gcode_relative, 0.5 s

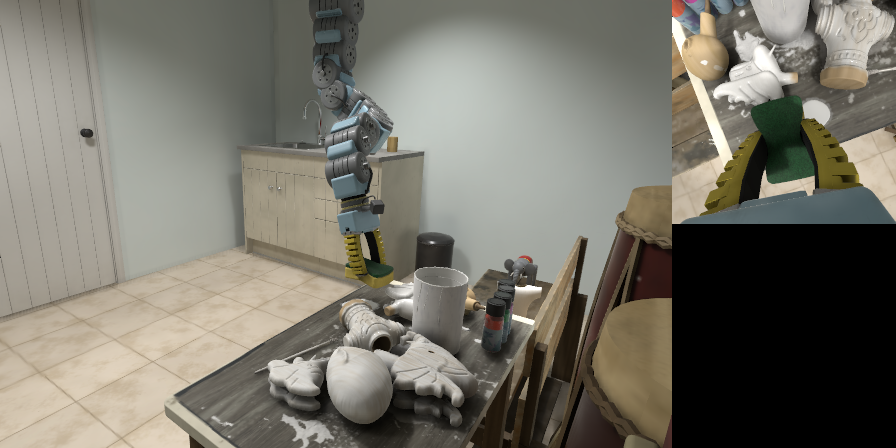R 222 -517 822, 25 -22 -94, -67 -74 -1, 42. Base. Camera 187 -1357 1150, -5 96 -26, 100 5 2

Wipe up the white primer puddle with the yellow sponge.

G91 G1 X-35.8 Y-48.7 Z-21.7 A-0.4 B-0.2 C-5.9 S38.7
